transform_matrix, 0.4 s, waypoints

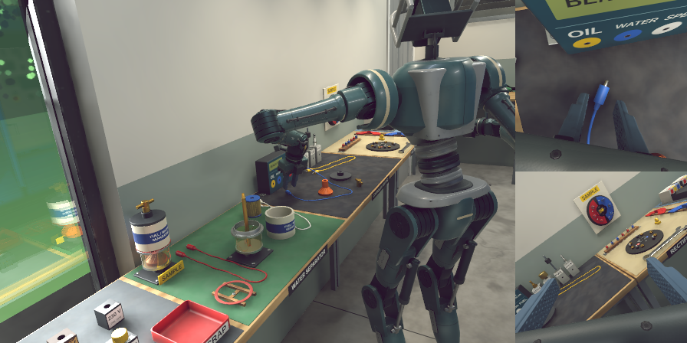R 279 -341 188, 96 26 -7, 22 -91 -34, 110. L 371 359 45, 33 7 -94, 21 -98 0, 32. Base. Camera -924 919 567, 90 -30 -31, -34 -93 -10
right matrix: 0.153 0.222 0.963 0.279 -0.312 -0.914 0.260 -0.341 0.938 -0.340 -0.070 0.188; gripper: 0.110
left matrix: 0.923 0.205 0.326 0.371 0.194 -0.979 0.067 0.359 0.333 0.001 -0.943 0.045; gripper: 0.032
base: 0.000 0.000 0.000

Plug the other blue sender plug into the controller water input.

left matrix: 0.940 0.063 0.335 0.374 0.062 -0.998 0.014 0.360 0.335 0.008 -0.942 0.033
